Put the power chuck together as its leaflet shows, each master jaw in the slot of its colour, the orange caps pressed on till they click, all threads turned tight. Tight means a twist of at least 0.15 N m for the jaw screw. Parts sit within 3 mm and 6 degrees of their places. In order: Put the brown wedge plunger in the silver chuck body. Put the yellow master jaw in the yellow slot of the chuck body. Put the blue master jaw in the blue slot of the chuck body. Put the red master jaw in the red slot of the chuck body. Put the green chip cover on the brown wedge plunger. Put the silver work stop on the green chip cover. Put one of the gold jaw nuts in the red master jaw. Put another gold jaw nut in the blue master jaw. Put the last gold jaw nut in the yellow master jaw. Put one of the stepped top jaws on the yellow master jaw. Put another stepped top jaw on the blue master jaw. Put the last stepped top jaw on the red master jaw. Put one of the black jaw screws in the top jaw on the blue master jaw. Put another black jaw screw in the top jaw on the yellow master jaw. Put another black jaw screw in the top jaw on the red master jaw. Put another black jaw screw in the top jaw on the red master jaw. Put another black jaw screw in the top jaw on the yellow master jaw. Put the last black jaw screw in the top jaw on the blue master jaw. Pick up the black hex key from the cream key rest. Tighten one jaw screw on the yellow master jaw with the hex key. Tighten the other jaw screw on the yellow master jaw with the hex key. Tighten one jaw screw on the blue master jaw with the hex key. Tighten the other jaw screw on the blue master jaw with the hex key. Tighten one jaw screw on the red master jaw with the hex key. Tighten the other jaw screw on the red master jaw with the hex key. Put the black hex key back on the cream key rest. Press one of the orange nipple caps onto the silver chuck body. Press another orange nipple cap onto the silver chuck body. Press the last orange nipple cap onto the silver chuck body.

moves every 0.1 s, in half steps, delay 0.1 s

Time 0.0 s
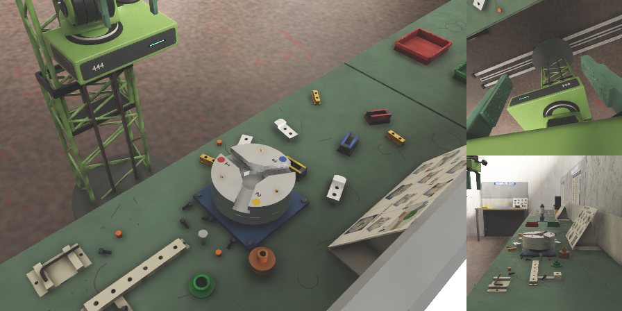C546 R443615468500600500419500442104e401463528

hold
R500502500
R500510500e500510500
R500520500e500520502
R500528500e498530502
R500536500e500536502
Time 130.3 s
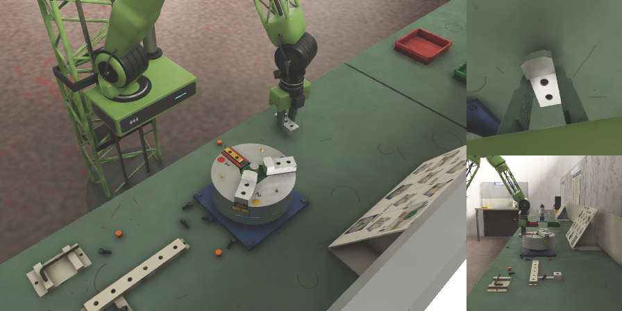C546 R541704478500600500581500559032e482546509

hold
R495482491500514500500
R487462480500532500500
R477436466500554500500
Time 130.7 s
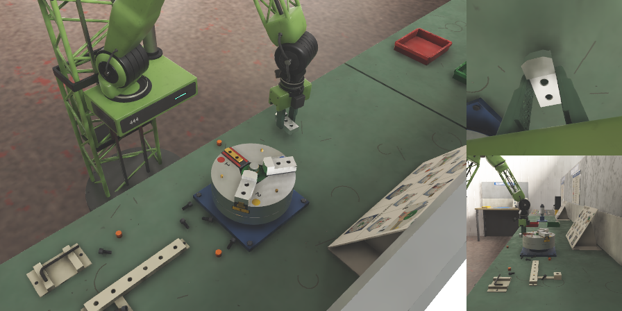C546 R541701477500600500585500553032e481546509

R470420455502570500500
R467410451502578500500
R465414449500582500500
R465430449500584502500
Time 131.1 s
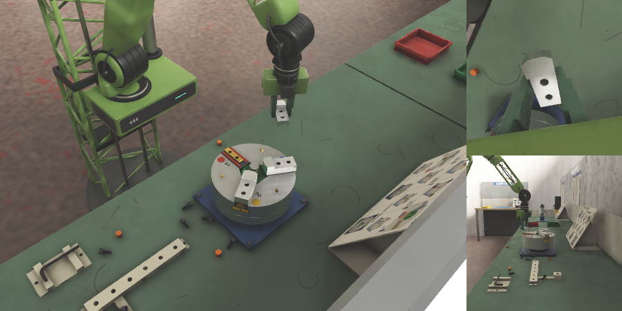C546 R534684467501600501600499503032e467539511

R465446447500584502500
R465466447500584502500
R465482449500584500500
R465494449500584500500
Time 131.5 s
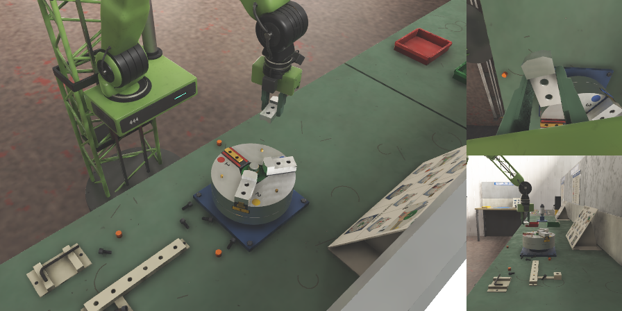C546 R527674456501600500583500444032e458536510

R465500447500582502500
R465500449500582502500
R465502449498584500500
R465504449498584500500
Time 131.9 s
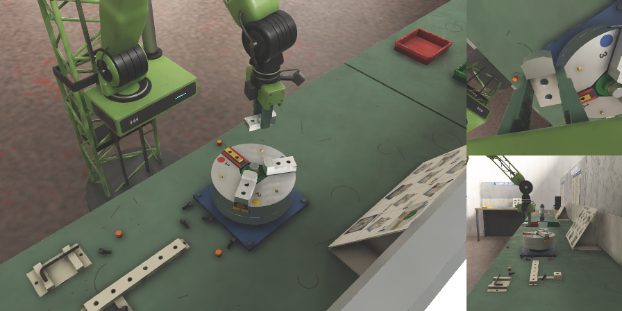C546 R519674445500600500534500406032e454536506

R467506447500584500500
R467510447500584500500
R465512449500584502500
R465514450500580502500
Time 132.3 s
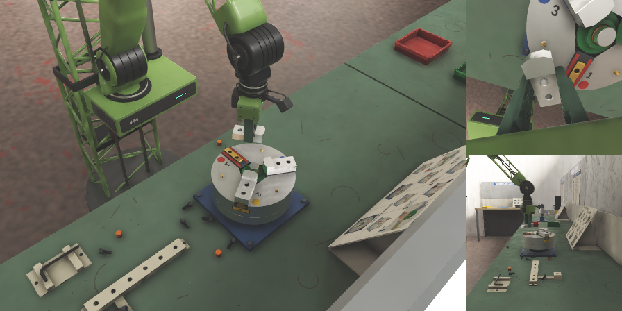C546 R512676433500600500472500404032e453537500

R468514453500574500500
R477510464500558500500
R485506478500538500500
R492504489498520500500
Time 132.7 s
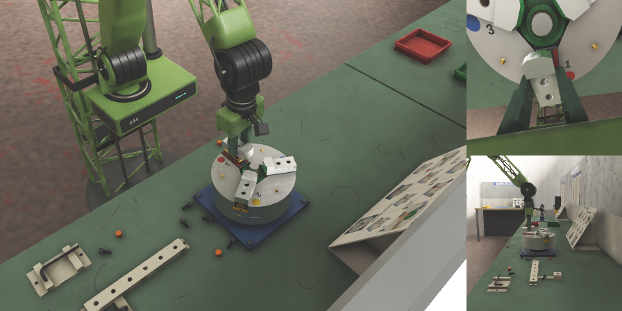C546 R506678425500600500430500428032e452539494

hold
hold
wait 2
R500502500
R500506498
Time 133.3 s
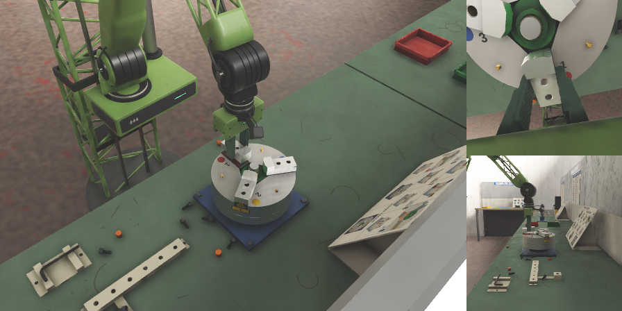C546 R505679424500600499427500432032e451539493

R500510498502502500500
R500512500
R500512500
R500510500
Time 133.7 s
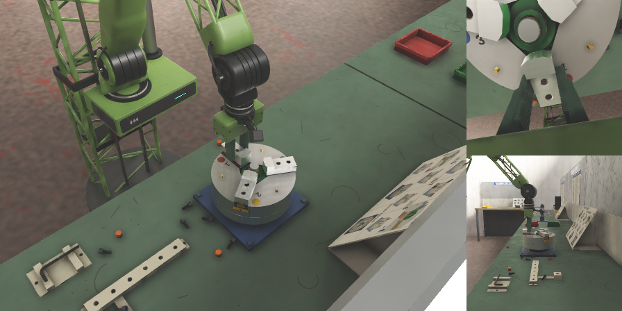C546 R505681424500600500426500433032e452540491

R500510500
R500508500
R500504500
hold
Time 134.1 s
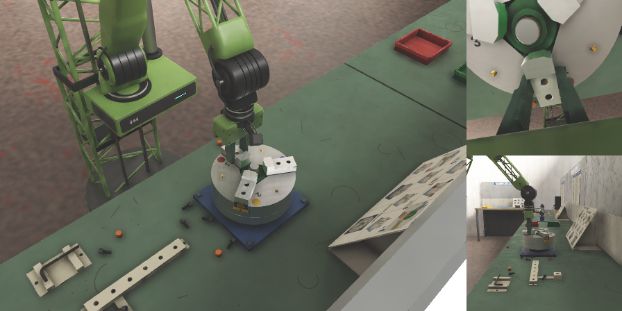C546 R505683424500600500426500433032e453541490

hold
R500500500
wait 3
R500500500500500500510
R500500500500500500507
hold
hold
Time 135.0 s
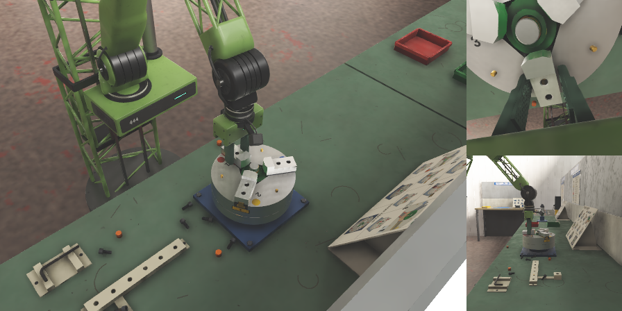C546 R505683424500600500426500433039e453541490

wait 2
R500482500
R498464498
R488456488
R474464472500498500497
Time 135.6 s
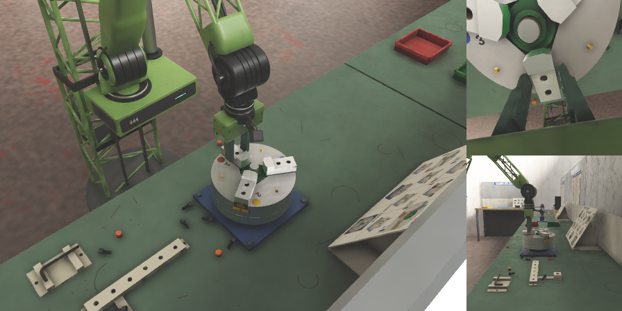C546 R505679423500600500426500433039e452540492

R453478451500494500500
R439490435500494500500
R446500440500494500500
R461502460
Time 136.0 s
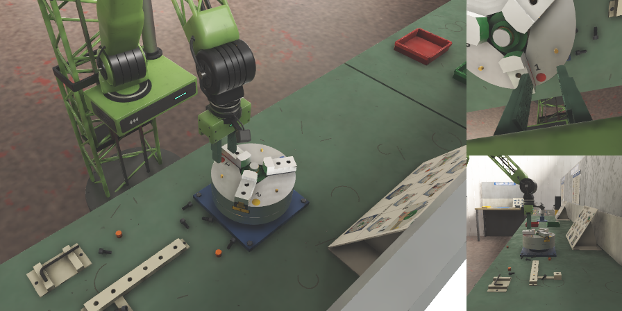C546 R496674414500600500428500430036e446539490

R480500483500498502500
hold
hold
hold
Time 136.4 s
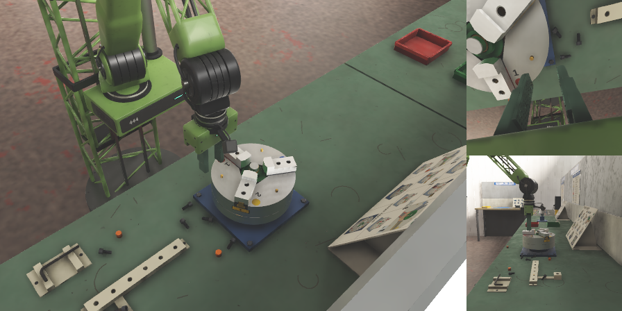C546 R491674409500600501430500429036e444540487

hold
B500500495
B500500483
B500500470
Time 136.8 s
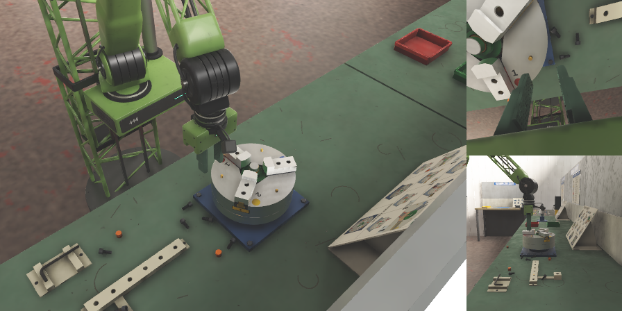C546 R489674408500600500429500430036e444540487

B500500466
B500500476
hold
hold
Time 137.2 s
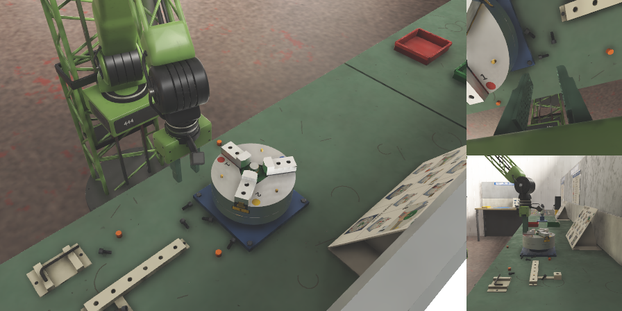C546 R477674401500600501423500436036e438540483

hold
hold
hold
R496520497
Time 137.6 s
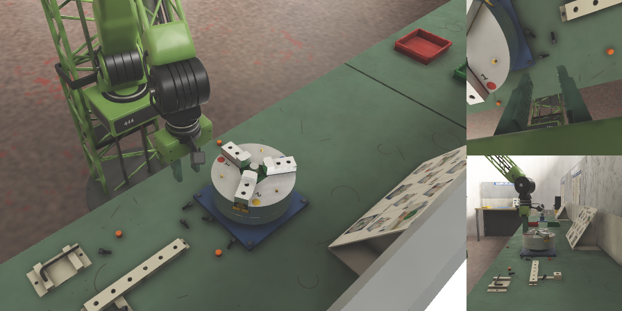C546 R477674401500600500424500435036e438540483

R493542493
R490572488500498500500
R486594488
R484604486
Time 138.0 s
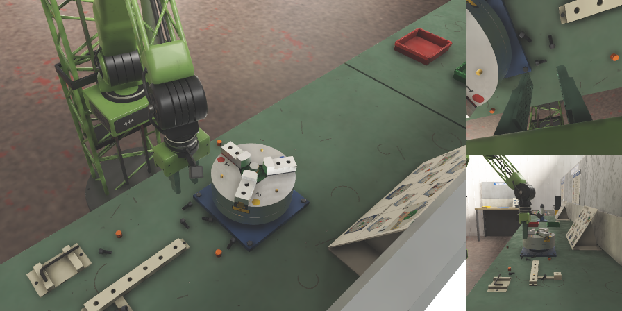C546 R476685399500600500424500435036e440542478

R482600485500498500500
R486576488
R491552493
R496524497
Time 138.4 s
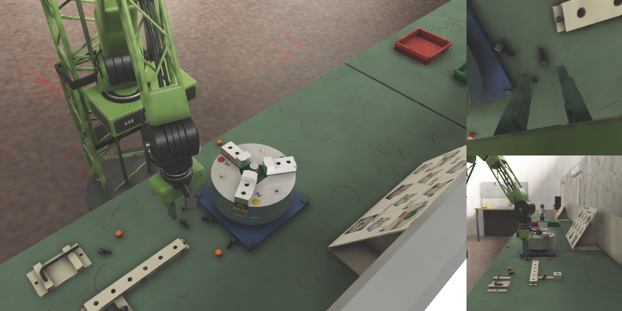C546 R472704397500600501425500434036e443550464

hold
hold
hold
R502514500498502500489
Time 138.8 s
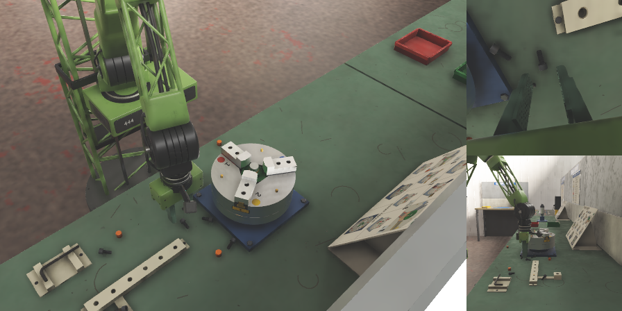C546 R472706396500600500425500434036e444552462

R502526500498504498486
R500528500
R498520500
R500516500
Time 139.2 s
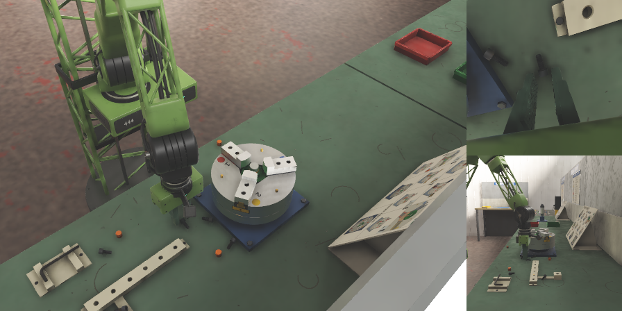C546 R472710396501600500424500436022e445553460

R500514498
R500508498
R500502500
R500500500500500500479
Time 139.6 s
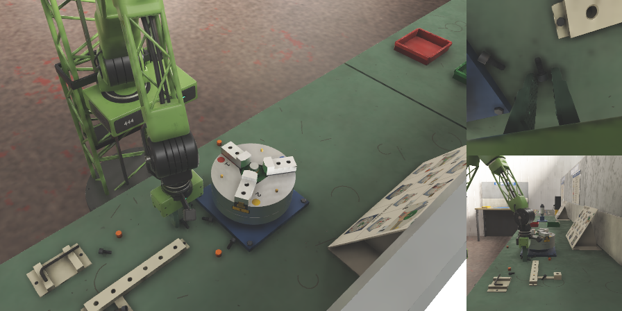C546 R472713396501600500424500435022e446555458

hold
hold
hold
R500498500
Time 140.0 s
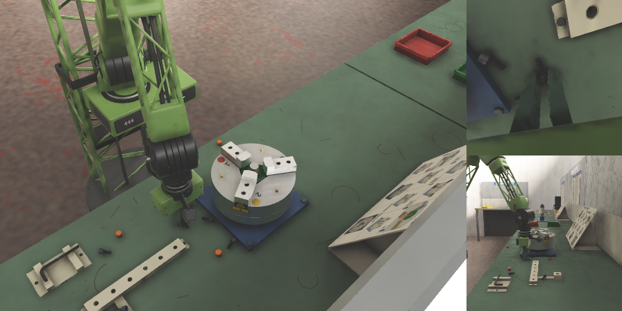C546 R472713396501600500424500435013e446555458

R500486500
R500472500
R500464500
R500468500
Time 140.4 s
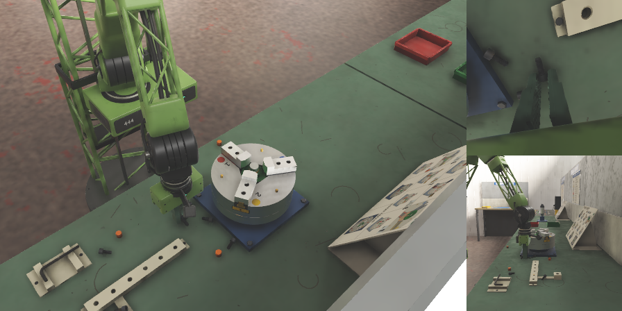C546 R472709396501600500424500436012e445553460

R500482500
hold
R500500500
hold
R502496502500500502500
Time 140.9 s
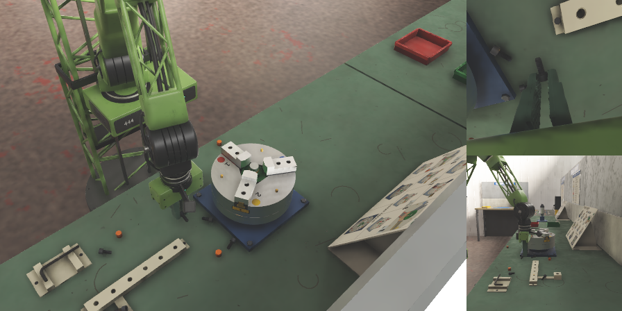C546 R472705396501600500424500435012e444551462

R508478503499496506500
R516454504496492512500
R525424508495486518500
R533402511496480526500
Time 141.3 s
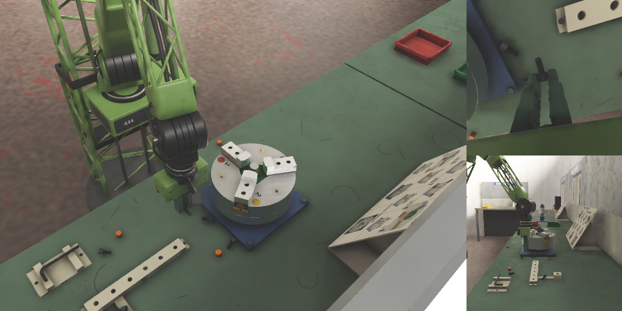C546 R474699397495600498427495432012e445550466

R536386513498478530500
R538382514499478532500
R542382516501476535500
R550390517500472540500
